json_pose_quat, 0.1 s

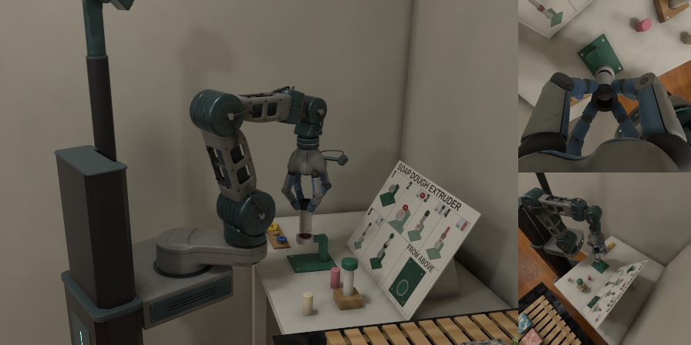R 387 -110 1047, 0 0 -100, -97 24 0, 35, tips 0 -27 156, 27 0 157, 0 27 157, -27 0 156. Base. Camera -543 -1118 1585, 58 76 -31, 80 -61 0
{"arm": {"position": [0.387, -0.110, 1.047], "rotation": [0.003, -0.616, 0.788, 0.000], "gripper": 0.035, "thumb": [0.000, -0.027, 0.156], "index": [0.027, 0.000, 0.157], "middle": [0.000, 0.027, 0.157], "ring": [-0.027, 0.000, 0.156]}, "base": [0.000, 0.000, 0.000]}

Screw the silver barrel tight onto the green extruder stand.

{"arm": {"position": [0.386, -0.110, 1.047], "rotation": [-0.001, -0.614, 0.789, 0.000], "gripper": 0.021, "thumb": [0.000, -0.016, 0.151], "index": [0.007, 0.000, 0.148], "middle": [0.000, 0.008, 0.147], "ring": [-0.009, 0.000, 0.148]}}
